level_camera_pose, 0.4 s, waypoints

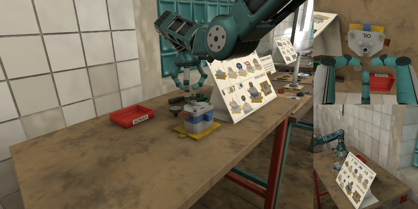R 103 200 681, 0 100 0, -96 0 -27, 29, tips 0 -23 137, 20 11 136, -20 11 136. Base. Camera 346, -3 34 94, 100 8 0
R526550420500600500404500473029t500500500i500500500m500500500 B500500500

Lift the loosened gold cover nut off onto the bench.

R527564420500600500404500473030i500501500m500501500
